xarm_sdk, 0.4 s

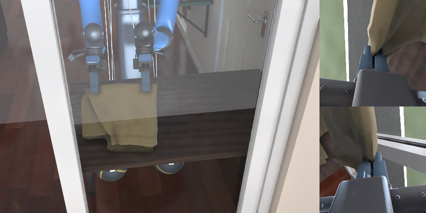R 700 -220 283, 65 -7 -75, 75 -9 66, 8. L 723 -26 284, 65 -7 -75, -75 8 -66, 8. Base. Camera 1903 -175 1037, -81 14 -58, 17 99 0
right.set_servo_cartesian([700.3, -219.6, 282.7, 139.0, -0.1, 83.4])
right.set_gripper_position(74)
left.set_servo_cartesian([722.7, -26.5, 283.6, -139.0, -0.1, -96.1])
left.set_gripper_position(69)
base.move(0.0, 0.0, 0.0)

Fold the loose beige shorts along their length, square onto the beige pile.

right.set_servo_cartesian([707.1, -229.1, 274.0, 137.5, 0.1, 83.6])
right.set_gripper_position(40)
left.set_servo_cartesian([729.8, -35.6, 274.8, -137.4, 0.2, -96.1])
left.set_gripper_position(49)
